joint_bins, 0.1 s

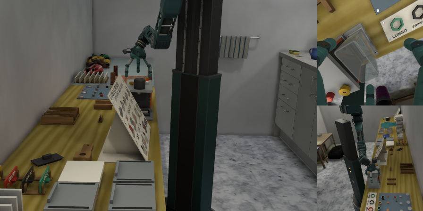R joints 124 32 68 39 -109 82, -122 -415 181, -2 0 -100, -97 26 2, 135, tips 0 -76 153, 66 38 153, -66 38 153. Torso joints 835. Base. Camera 1470 1143 620, -72 -63 -27, -66 75 3

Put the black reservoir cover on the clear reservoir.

122 119 151 130 126 144 234 128 128 128 128 128 128 128 128 128 128 128 128 128
